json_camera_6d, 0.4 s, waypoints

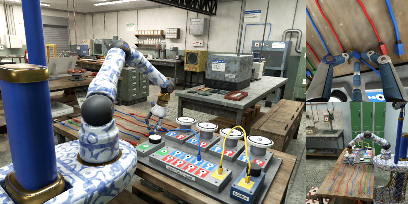R 0 152 1224, -30 91 28, 95 31 0, 24, tips 0 -20 146, 18 10 146, -18 10 146. Base. Camera 1363, 3 -96 -26
{"arm": {"position": [0.000, 0.152, 1.224], "rotation": [0.084, -0.262, 0.961, 0.950, 0.313, 0.002], "gripper": 0.024, "thumb": [0.000, -0.020, 0.146], "index": [0.018, 0.010, 0.146], "middle": [-0.018, 0.010, 0.146]}, "base": [0.000, 0.000, 0.000]}

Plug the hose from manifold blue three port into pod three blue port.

{"arm": {"position": [0.000, 0.164, 1.225], "rotation": [0.083, -0.265, 0.961, 0.950, 0.312, 0.004], "gripper": 0.025, "thumb": [0.000, -0.020, 0.147], "index": [0.018, 0.010, 0.146], "middle": [-0.018, 0.010, 0.147]}, "base": [0.000, 0.000, 0.000]}
